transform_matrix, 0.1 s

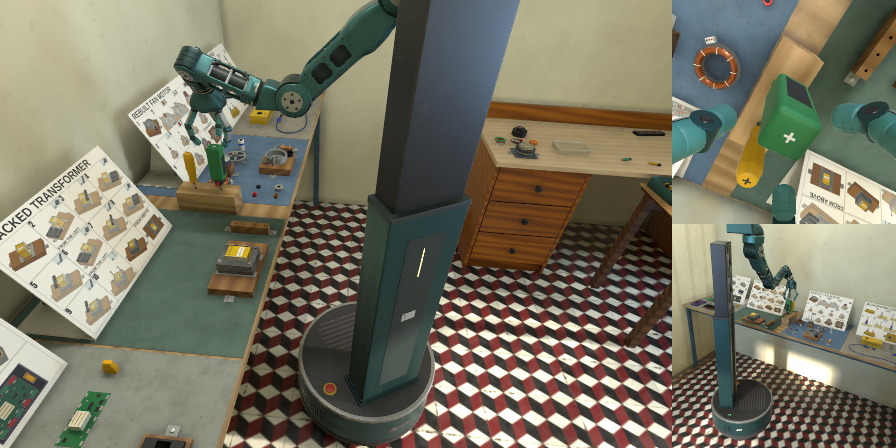R 375 397 1050, 0 0 -100, -87 49 1, 74, tips 0 -45 152, 39 23 152, -39 23 152. Base. Camera -741 539 1573, 71 -36 -61, -42 -91 4
matrix: -0.494 -0.870 -0.004 0.375 -0.870 0.494 0.005 0.397 -0.002 0.006 -1.000 1.050; gripper: 0.074; thumb: 0.000 -0.045 0.152; index: 0.039 0.023 0.152; middle: -0.039 0.023 0.152
base: 0.000 0.000 0.000

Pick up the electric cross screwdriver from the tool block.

matrix: -0.492 -0.871 -0.002 0.375 -0.871 0.492 0.005 0.398 -0.004 0.004 -1.000 1.050
